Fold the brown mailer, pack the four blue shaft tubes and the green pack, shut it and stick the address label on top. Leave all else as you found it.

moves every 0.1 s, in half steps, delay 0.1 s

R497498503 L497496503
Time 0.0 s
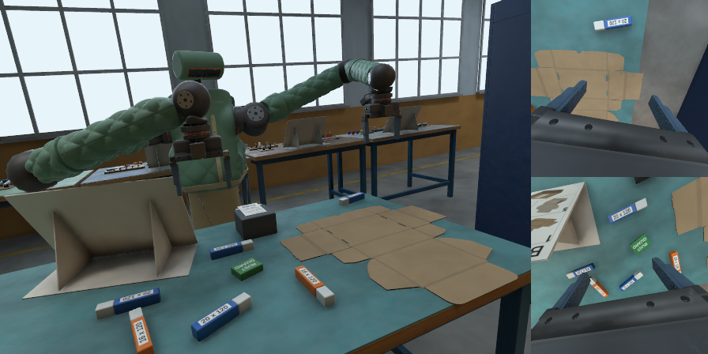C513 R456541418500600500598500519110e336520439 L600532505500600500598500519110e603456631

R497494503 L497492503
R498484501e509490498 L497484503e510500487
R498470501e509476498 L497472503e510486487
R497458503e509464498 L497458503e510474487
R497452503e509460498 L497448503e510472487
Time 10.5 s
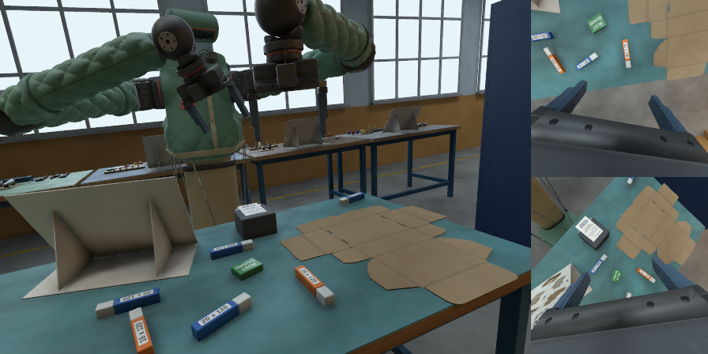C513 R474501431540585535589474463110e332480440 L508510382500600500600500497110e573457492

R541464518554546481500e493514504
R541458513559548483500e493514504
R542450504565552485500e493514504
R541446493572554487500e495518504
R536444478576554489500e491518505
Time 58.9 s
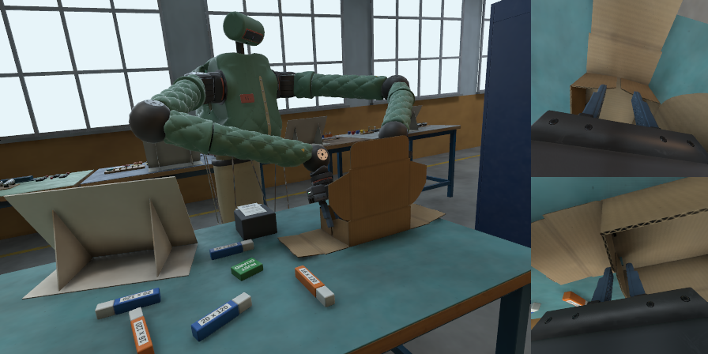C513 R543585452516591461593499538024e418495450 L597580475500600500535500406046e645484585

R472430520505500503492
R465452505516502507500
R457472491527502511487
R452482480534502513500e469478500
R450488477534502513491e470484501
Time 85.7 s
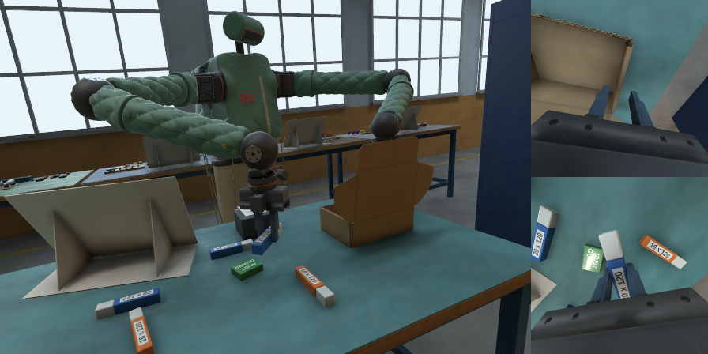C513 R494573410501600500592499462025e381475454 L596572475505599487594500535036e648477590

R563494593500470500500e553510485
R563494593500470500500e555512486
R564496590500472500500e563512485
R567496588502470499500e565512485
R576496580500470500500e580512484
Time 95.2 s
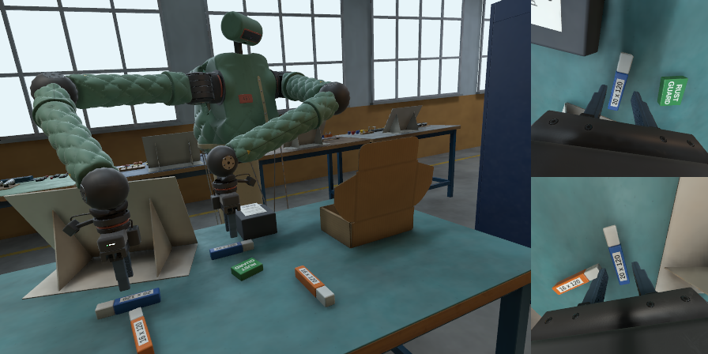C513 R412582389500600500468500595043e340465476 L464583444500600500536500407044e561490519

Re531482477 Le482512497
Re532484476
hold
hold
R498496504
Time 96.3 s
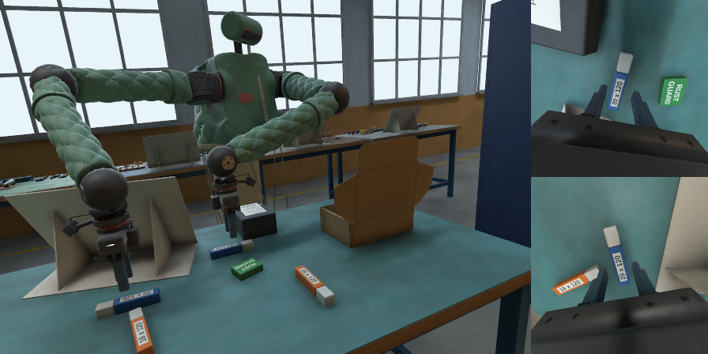C513 R411584389500600500468500595043e343461474 L464584444500600500536500407044e560491519

R498544501e524546483 L498542501e467540501
R500532503e523532487 L500532503
R502526506e523528487 L501526504
R502512506e523522484 L501512504
L501504504
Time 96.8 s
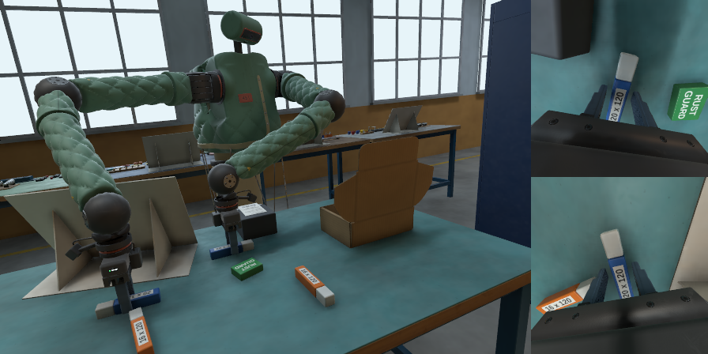C513 R411596388500600501467499594043e345469472 L463596444500600500535500406044e557496520

hold
hold
R500496503500500500460 L500498503500500500460
R500496503500500500460 L500496503500500500460
R500496503500500500460 L500496503499500498460
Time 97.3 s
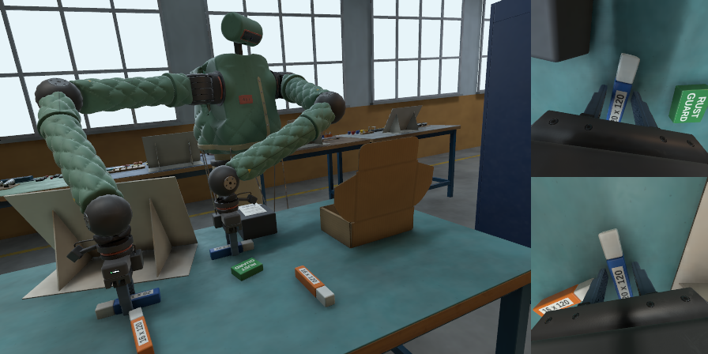C513 R411597389500600500467500594043e345470472 L463597444500600500535500406042e557498520

R500496503500500500463 L500496503499500498474
hold
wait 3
L503496503500500500500
hold
hold
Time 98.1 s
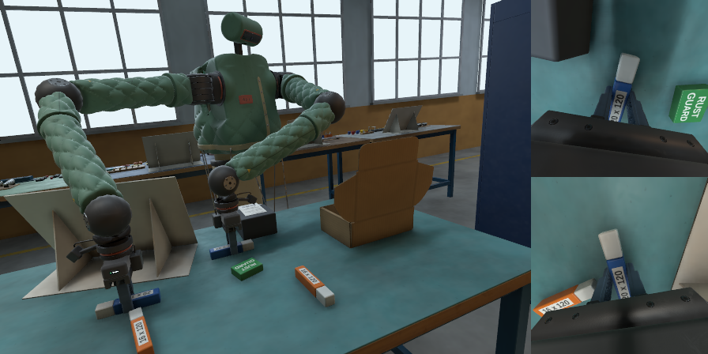C513 R411597388500600500467500594025e345470472 L464597444500600500535500406025e557498520

L500496503
R501492504 L500494503
R501478504 L500478503
R501458502 L500458503
R500430503 L500432503e495470494
R501410504 L503412503e498460491
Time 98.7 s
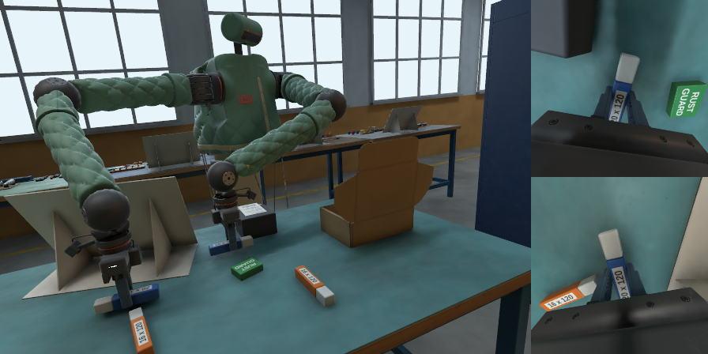C513 R411592388500600500467500594025e343469473 L463592444500600500535500406025e558496519

R501400504 L501402504e502458493
R501408504 L501410504e499464493
R500440503 L501442502
L500478500
hold
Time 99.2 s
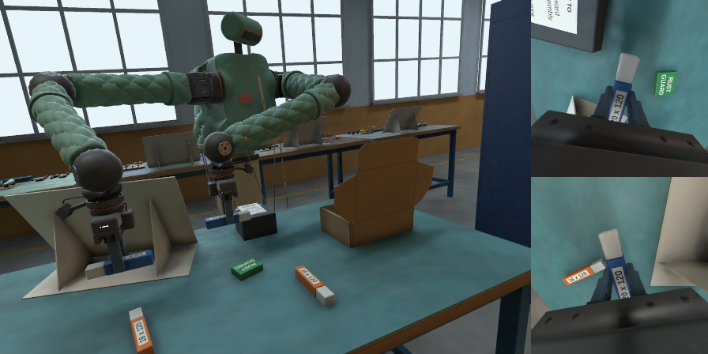C513 R411573389500600500467500594025e337464478 L464573444500600500535500406025e562484518

hold
hold
hold
R499490506 L501492507
R498490507
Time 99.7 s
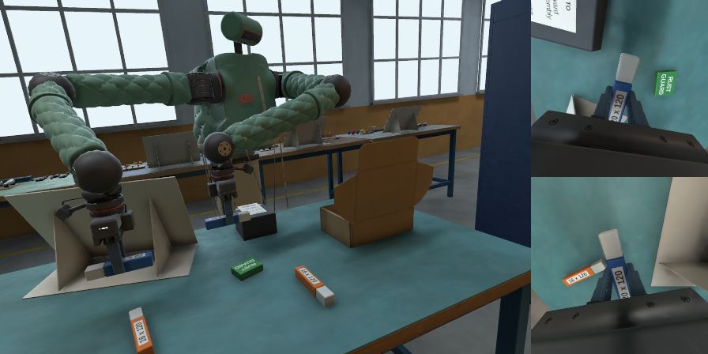C513 R411573389500600500467500594025e337464478 L463573444500600500535500406025e562483518

hold
hold
R501496502
hold
R524490511500508500500 L522494508500492500500
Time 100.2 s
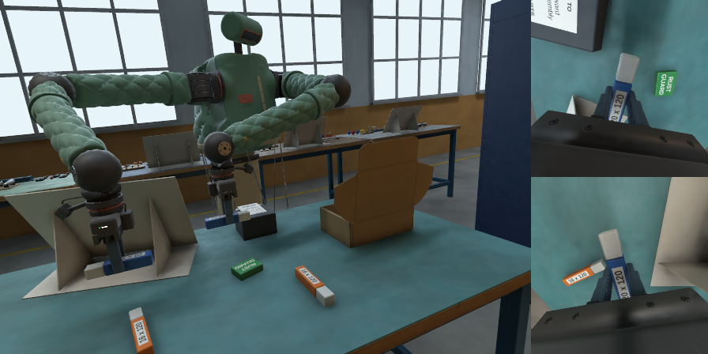C513 R411573389500600501467499594025e336464479 L463573444500600500535500406025e562483518

R566484524500524500500 L560494516500478500500
R601478531498534501500 L590494522498468501500e563504520
R610476534498538501500 L600496524498464501500e570502525
R610476534500538500500 L600496521500464500500e562504525
R606478535502538499500 L595498521502464499500e558508527
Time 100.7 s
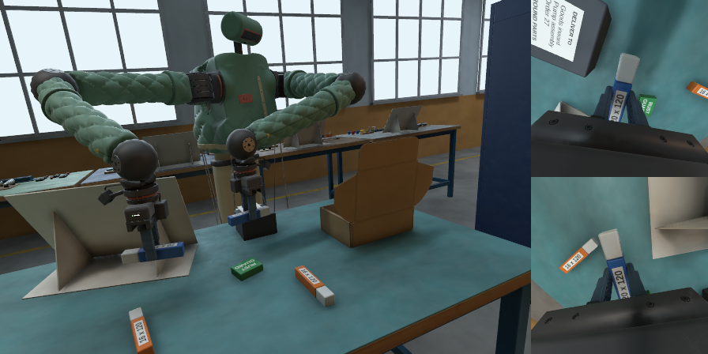C513 R434569395499600500495500600025e345463472 L484573448500600499558500419025e581482525

R605478533502538499500 L593496522502464499500e561502530
R603480534500538500500 L593496522500464500500e559506531
R606478532500538500500 L595494521500464500500e559506534
R606478532500536500500 L596496522500464500500e558504536
R604488526500538500500 L599496523500464500500e556506537
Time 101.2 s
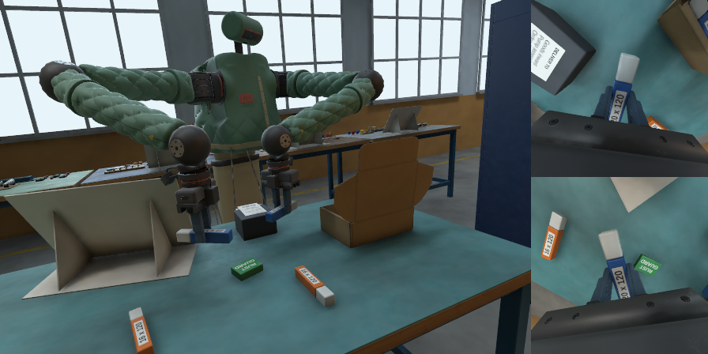C513 R459565402500600501526500596025e357460465 L507573453500600500580500440025e596481532

R590506512500538500500 L596496522500466500500e556502540
R569514518499538498500 L596494522500464500500e553500539
R546510547499538498500e541508484 L596496522500464500500e549506540
R528498578499538498500e515500493 L595494521500464500500e547508542
R517488603500538500500e502500499 L594494524500464500500e547508544
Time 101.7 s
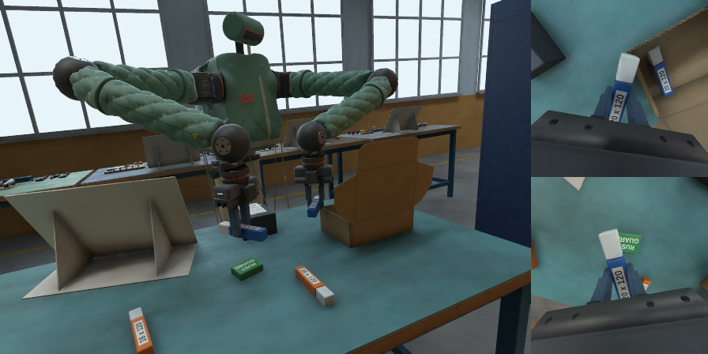C513 R478567410500600500558500582025e371461458 L532573457500600500595500468025e614479545

R511486615502538499500e496504498 L597496524500464500500e545504543
R513484616502538499500e498502501 L599496523500464500500
R513486614500538500500e500504500 L599496520500464500500
R511488615501538502500e506506498 L599498520500464500500
R513488616503538500500e507506496 L597498521500464500500
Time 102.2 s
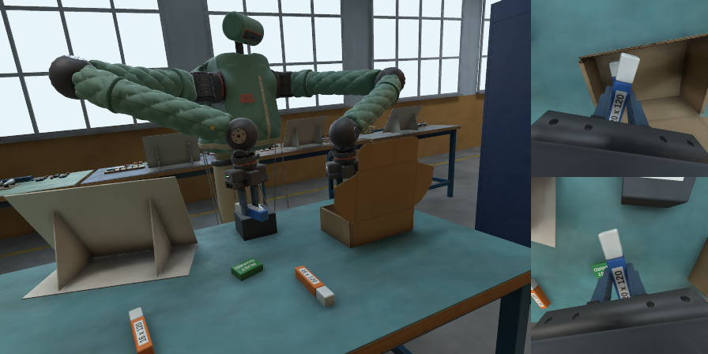C513 R481565439500600499582500558025e367459459 L558573463500600500600500501025e628478559

R513486616502538499500e512508495 L596496522500464500500
R508486589500530500500e513506494 L593494522500466500500
R502492547e511504494 L596496522500464500500
Re513504494 L574496517500472500500
R500496500 L538496508
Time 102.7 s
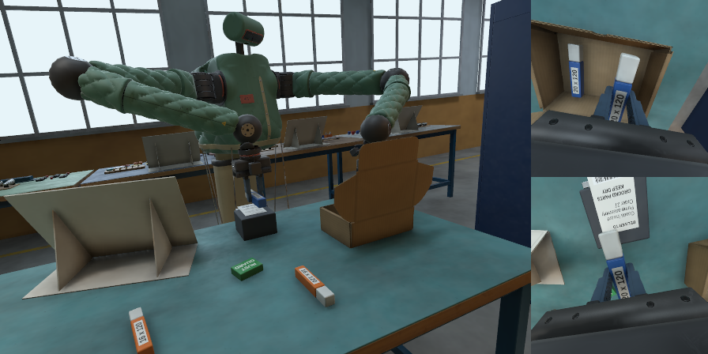C513 R483563459500600500593500536025e366460460 L584573468499600500594501534025e640477575

hold
L498494501
hold
hold
hold
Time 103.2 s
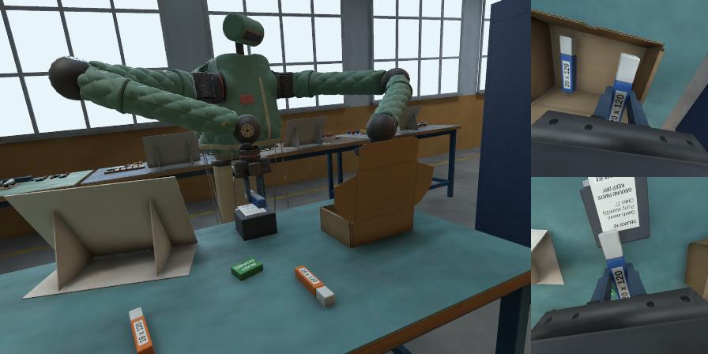C513 R483563459500600500593499536025e366460460 L585573468500600500594500535025e641478576

R503498503 L501498504
L500498503
hold
hold
hold
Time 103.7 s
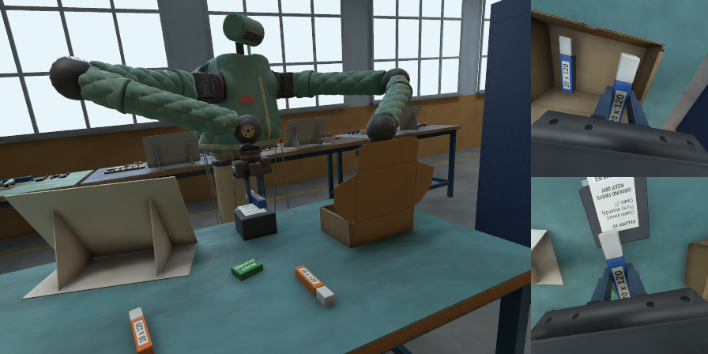C513 R484564459500600500593500537025e366460460 L585573468500600500594500535025e641478576

L500518503500498500500
L500544503
L500562503
L501564502e480540482
L501562504e480538482
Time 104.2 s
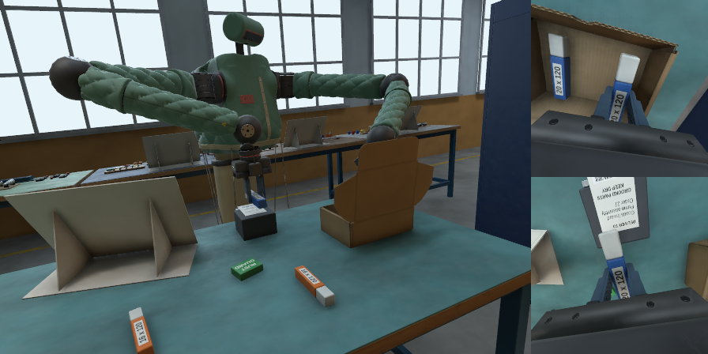C513 R484563459500600500593500537025e366460460 L585583468500600501593500536025e639483575

L501554504e480536482
L499542506
L500526503
L500514503
L501504502499500498514
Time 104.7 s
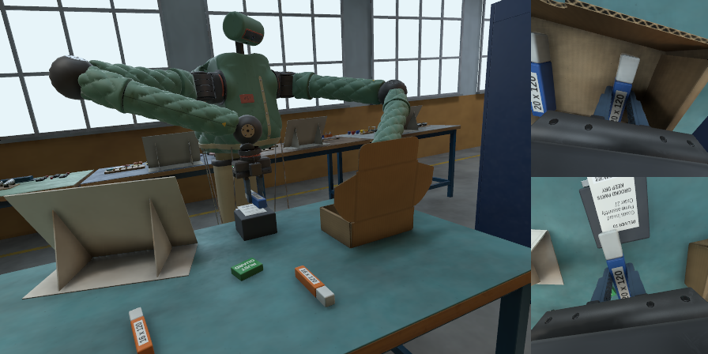C513 R484563459500600500593500537025e366460459 L585596468500600500593500536025e637489573

L500498503500500500511
hold
hold
L503496503
hold
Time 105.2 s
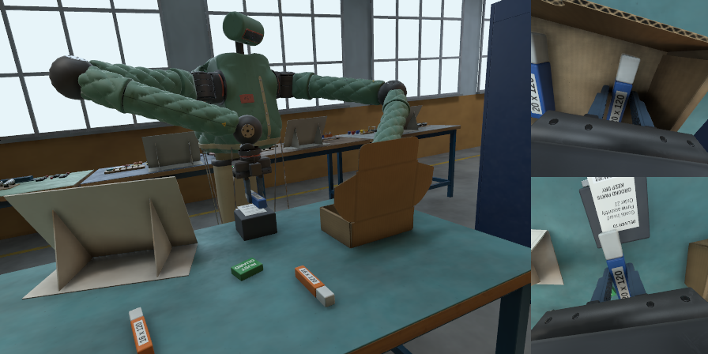C513 R484564459500600500593500537025e366460459 L585596468500600500593500536036e636490573

hold
hold
L500494503
L500480503
L501462502
L501440502
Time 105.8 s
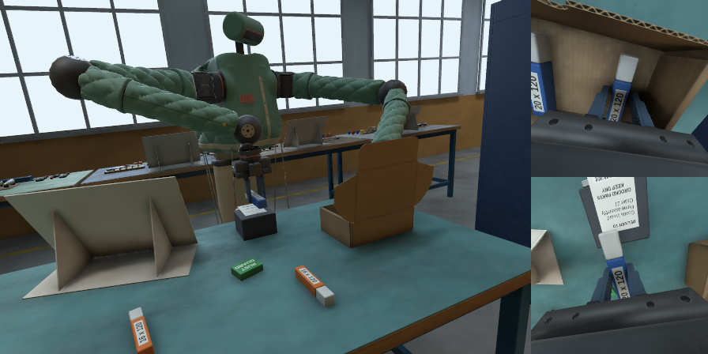C513 R484564459500600500593500537025e366460459 L585594468500600500593500536036e637489573

R508496504 L500424503e503466495
R545500504 L500416503e505460496
R586506504 L501420507500502500500e506466501
R610508505 L500452528500514500500e510482512
R616510506 L497480549500528500500e514490520
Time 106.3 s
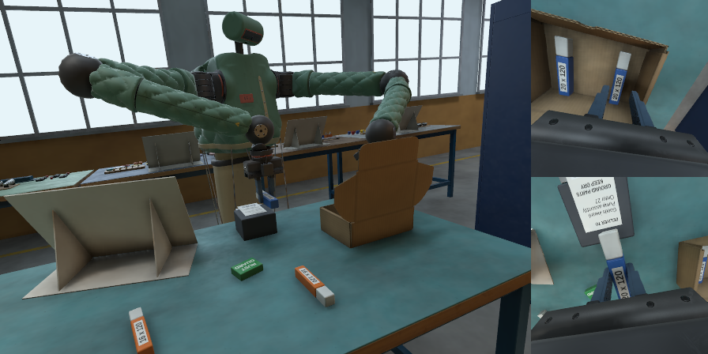C513 R495565459500600501593500537025e376460455 L585575469500600500594500535036e640480576

R610508505 L494494562500536500500
R609506507 L492492566500538500500
R606506506e618518480 L490494567500538500500
R610508505e627516484 L492496566500538500504
R612508504e625520491 L492496563500536500500
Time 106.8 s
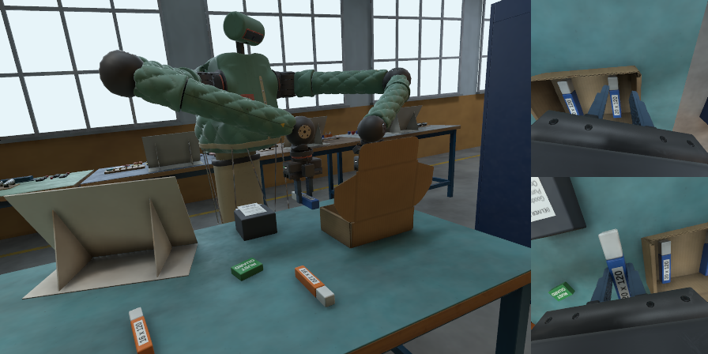C513 R525568460500600501593500537025e406462448 L583574485500600499600500502036e646476585

R612508504e618522496 L492498563503536500500
R612508504e618528502 L494498565503536500500
R610508505e617530507 L494496565500538500500
R608508505e615528511 L494494562500536500500
R602506504e611524515 L491496564500536500500
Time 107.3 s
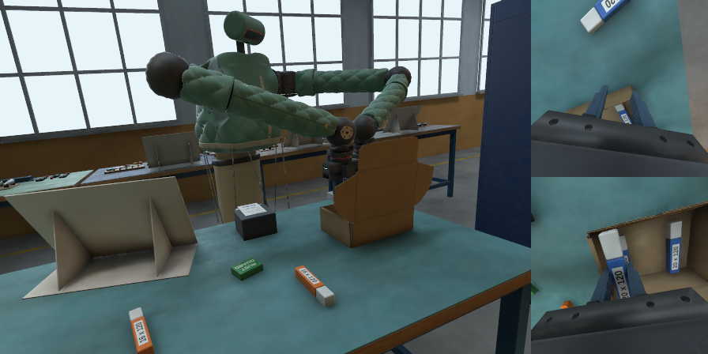C513 R554572460500600501593500536025e435466447 L582573501500600499595500469040e651474596

R562506503 L490500567501536502500
R523494499 L491490562500538500503e510488528
L490496560502536499500
L488496561502536499500
L490496563500536500500
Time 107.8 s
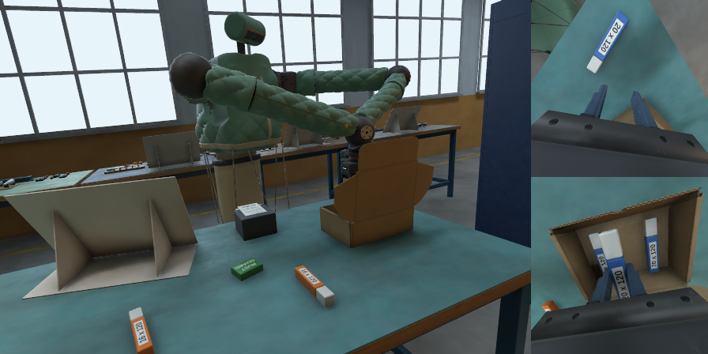C513 R566573461500600500593500537025e449468449 L580574517500600500580500440043e655471606

L492496563500538500500
L494500559500536500500
L493508555500536500500e504498520
L493534542502526499500
L493558524502512499500
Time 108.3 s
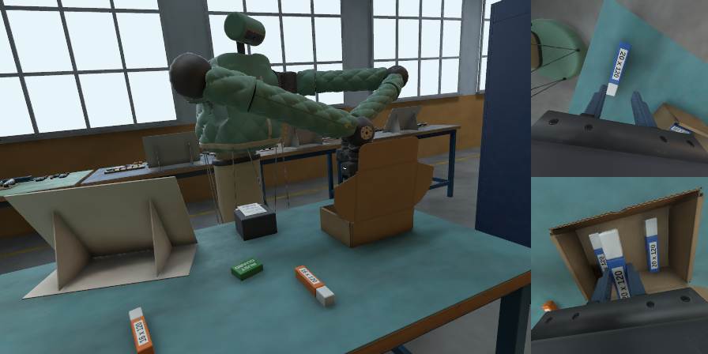C513 R566573461500600500593500537025e449468449 L579575533500600499556499417043e658470617

R497496500 L495548512
hold
L498498501500500500500
hold
hold
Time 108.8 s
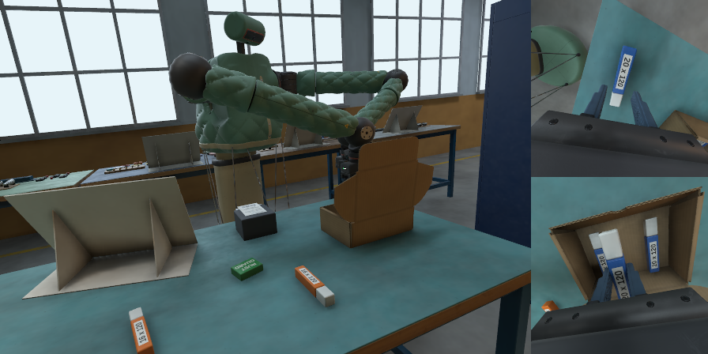C513 R566573461500600500593500537025e449468449 L578583535500600500553500415043e658474617

hold
R494496499 L496496498
R493498498 L493496498
R493496498 L493496498
hold
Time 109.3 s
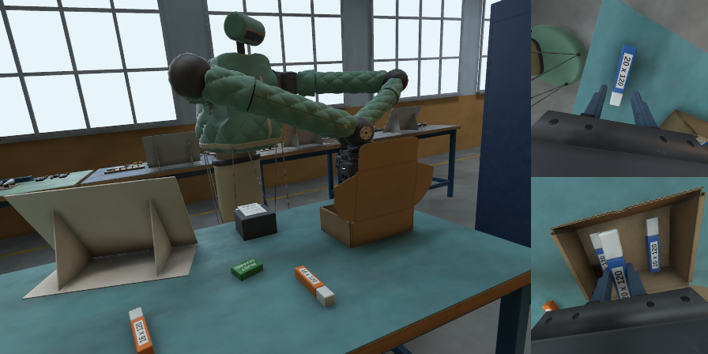C513 R565573460500600500593500537025e449468449 L578583534500600500553500415043e658474616

hold
hold
R498520501 L507522505500502500500
R498544501 L515546509500504500500
R498562501500502500500 L511554507500504500500e495526491
R498564501 L504546502
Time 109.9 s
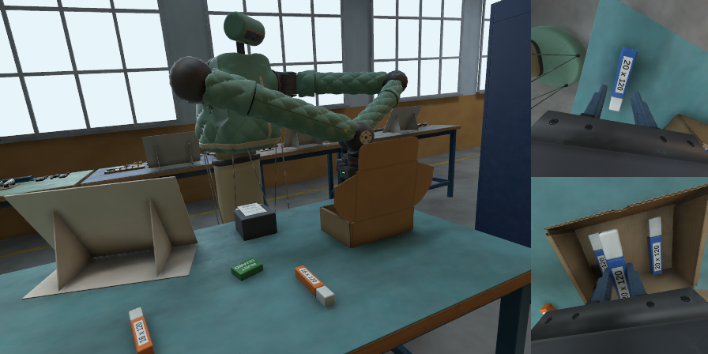C513 R565578460500600500593500537025e449471449 L580588535500600500552500415043e658477617

R497562503 L498536501
R497556503e523542509 L497526503
R497540503 L497512503
R497528503
R497512500 L497498500
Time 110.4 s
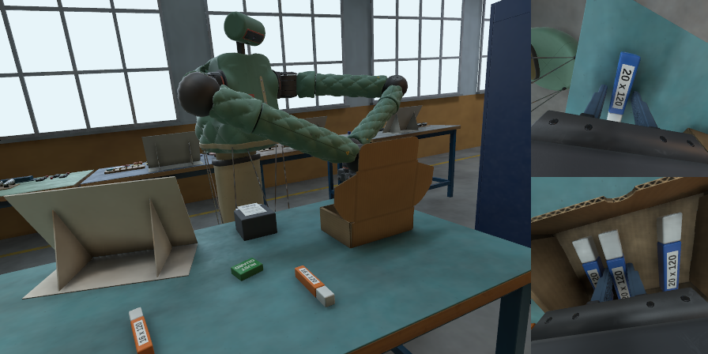C513 R565594461500600500593500536025e453480450 L580597535500600500551500414043e657481615

hold
hold
L497496500500500500460
L498496501500500500460
L498496501500500500460
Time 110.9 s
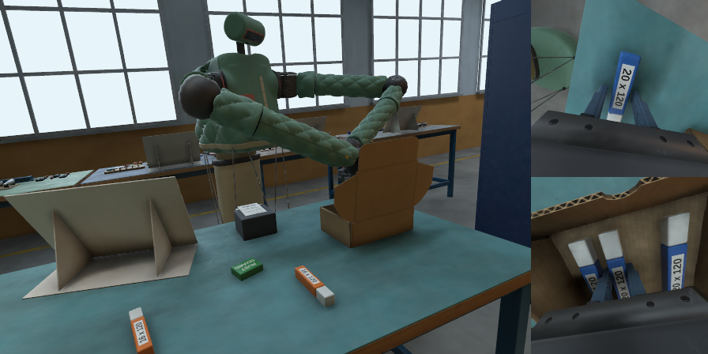C513 R565596460500600500593500536025e453482451 L580597535500600500551500414041e657481615

L497498503500500500469
hold
hold
R497498503500500500515
R497498503500500500508
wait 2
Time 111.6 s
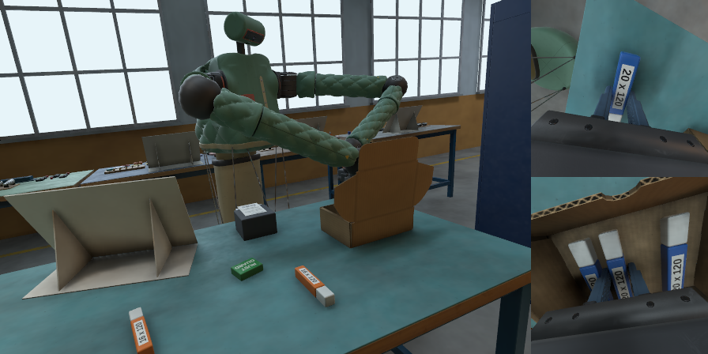C513 R565596461500600500593500536033e453482451 L580597535500600500551500414025e657481615

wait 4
R497494500 L497494500
R497480500 L497480500
R497460500 L497460500
R498438501e500474497 L498434501e504468505
R497424503e499466496 L497414503e505452506
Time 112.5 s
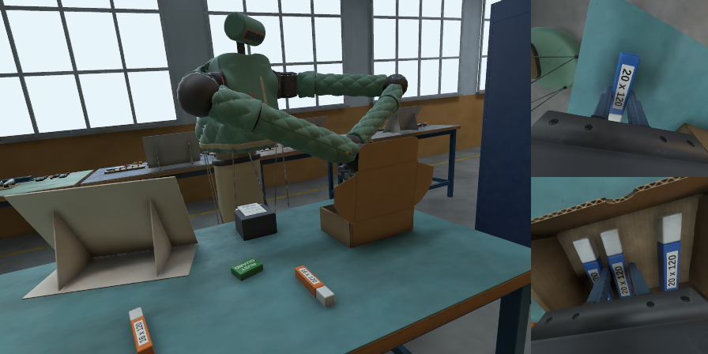C513 R565591460500600500593500536033e452480450 L580592535500600500551500414025e657480616

R497416503e497466497 L496404501
R490418498500498500506e492470496 L498408501
R457446479500496500500e462480492 L497440500
R417478459500494500512e431492489
R396498448502492499500e411500490
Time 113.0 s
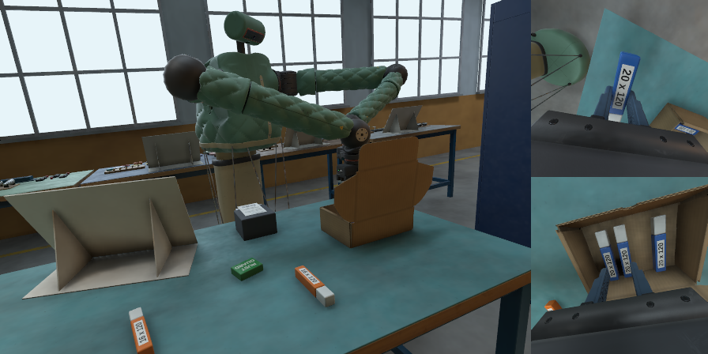C513 R559574458500600500593500537045e445469448 L580573536499600500551500414025e659468620

R396496448502490499507e418496495 Le501504494
R394498450500490500500e419498496
R394496450498492501506e412502500
R397492450500492500500e417502503
R397496450501492502507e420502506
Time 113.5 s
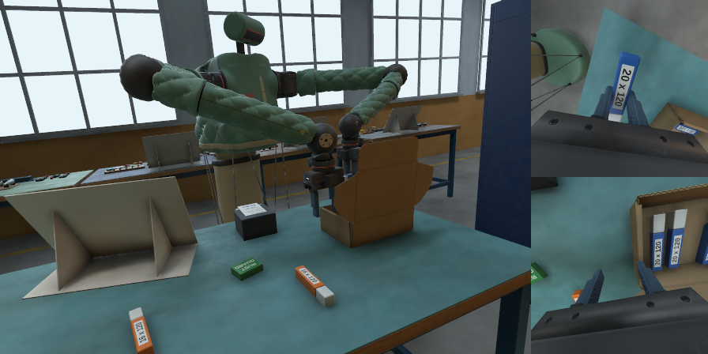C513 R533574444501600500589499545058e419466447 L580573535500600500551500414025e659468620

R394498450501490502500e420502509
R396496448500490500506e422500512 Le498506491
R400496450500492500500e430500513
R396496448498492501507e426504517
R397496450498492501500e431500517
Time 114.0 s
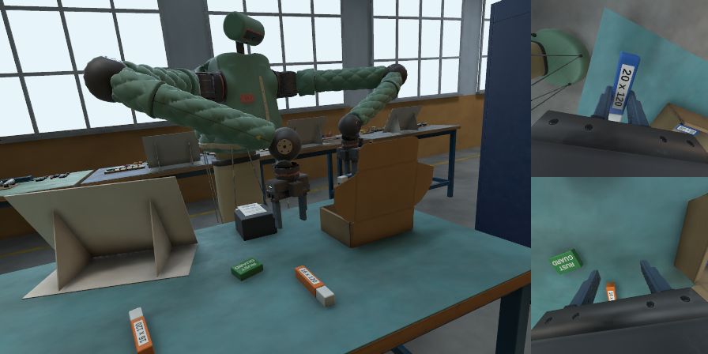C513 R506573430501600501585499552078e394465450 L580573535500600500551500414025e659468620

R398498452500492500508e436502519
R397494450500492500500e437502521
R404500455500492500500e448504519
R428534466500494500500
R459560482498496501500
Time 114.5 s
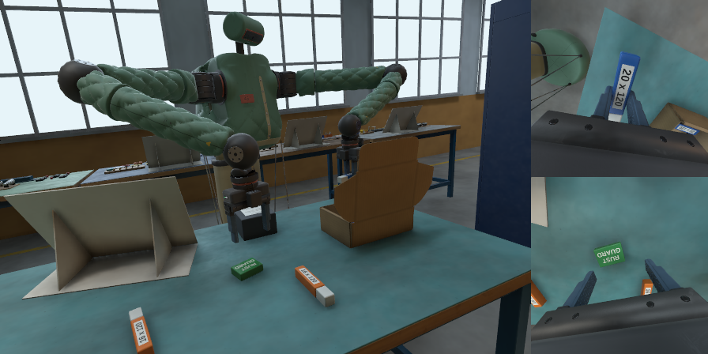C513 R480574417501600500581499558086e373464457 L580573535500600500551500414025e659468620

R485548494
R497514500
R500498503500500500500
hold
hold
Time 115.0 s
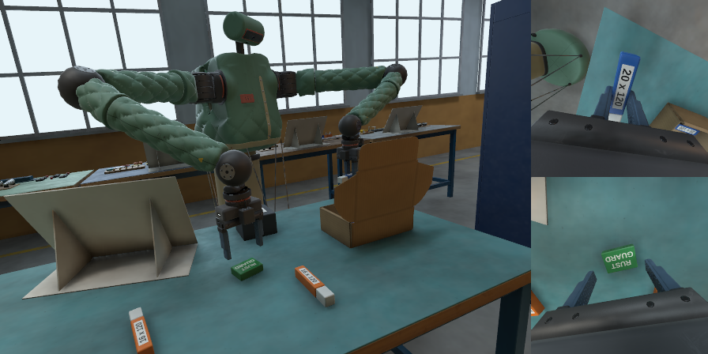C513 R476583416500600500580499559086e371467457 L580573535500600500551500414025e659468620

hold
hold
R504496502 L503498503
R507496505 L504498505
L504498505
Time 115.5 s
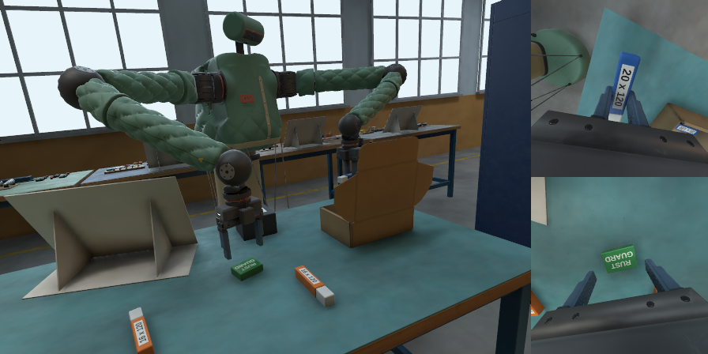C513 R477583416500600500580499559086e372468457 L580573535500600500551500414025e659468621

R503496503
hold
hold
hold
Re527482488
Re539462484 Le499502493
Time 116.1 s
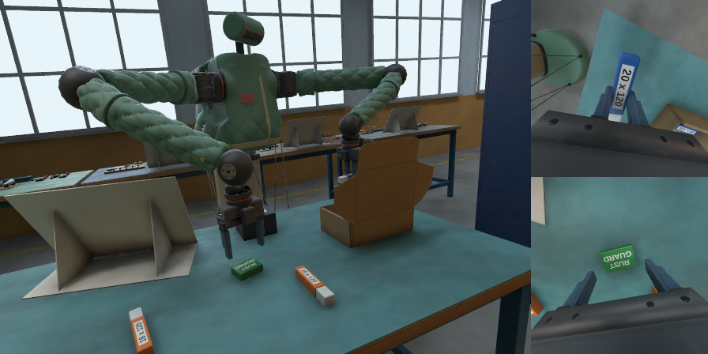C513 R477583416500600500580499559086e372468457 L580573535500600500551500414025e659468621

Re543456483 Le498502491
Re544456484
Re551454484
Re553454485
Re554454487
